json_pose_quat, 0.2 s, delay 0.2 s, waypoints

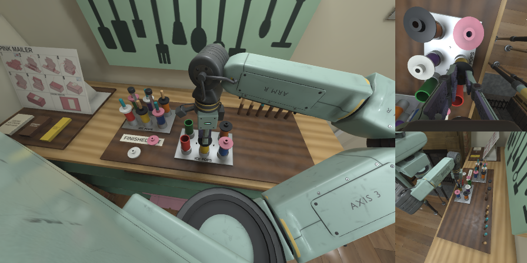R 476 127 138, 0 -1 -100, -89 -46 0, 15. Base. Head 26 52. Camera 223 33 514, 55 27 -79, 44 -90 0
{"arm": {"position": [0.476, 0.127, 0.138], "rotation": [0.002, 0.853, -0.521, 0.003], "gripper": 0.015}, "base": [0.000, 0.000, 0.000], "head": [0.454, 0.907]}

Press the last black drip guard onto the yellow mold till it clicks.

{"arm": {"position": [0.476, 0.127, 0.136], "rotation": [0.001, 0.854, -0.521, -0.002], "gripper": 0.030}}
